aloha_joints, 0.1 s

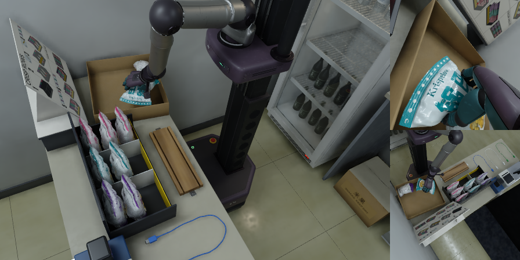R joints -16 74 -26 114 35 -25 1, 423 -169 910, -24 -32 -92, 85 -53 -4, 66, tips 16 4 125, 21 86 126, 4 86 125, -12 83 122, -27 82 110. Torso joints 918. Base. Camera 683 838 1896, -32 -55 -77, -90 42 8
[-0.276, 1.299, -0.446, 1.985, 0.613, -0.432, 0.015, 0.69, 0.016, 0.004, 0.125, 0.021, 0.086, 0.126, 0.004, 0.086, 0.125, -0.012, 0.083, 0.122, -0.027, 0.082, 0.110, 0.918, 0.000, 0.000, 0.000]

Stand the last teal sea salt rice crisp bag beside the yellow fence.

[-0.314, 1.145, -0.504, 2.082, 0.592, -0.370, -0.023, 0.54, 0.015, 0.006, 0.125, 0.021, 0.085, 0.126, 0.004, 0.085, 0.125, -0.012, 0.081, 0.122, -0.028, 0.083, 0.109, 0.918, 0.000, 0.000, 0.000]
